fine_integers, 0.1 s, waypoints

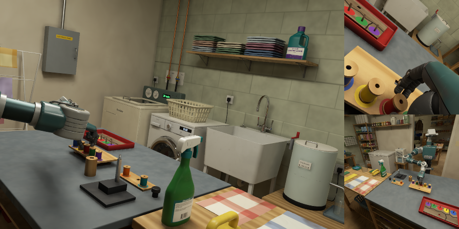R 640 52 68, 17 -1 -98, 98 -2 17, 29, tips 15 24 124, 24 68 125, 7 68 126, -10 43 56, -22 42 50. Base. Camera -59 -1075 454, 73 67 -15, 68 -72 15
64037,5222,6765,21457,21050,1726,2862,1498,2428,12433,2400,6780,12525,654,6799,12582,-1039,4325,5573,-2203,4178,5042,0,0,0

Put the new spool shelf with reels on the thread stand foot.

64026,5240,6850,21366,21085,1845,4921,1498,1228,12433,2400,7980,12525,654,8099,12482,-1039,4225,5873,-2203,4078,5342,0,-22,-4
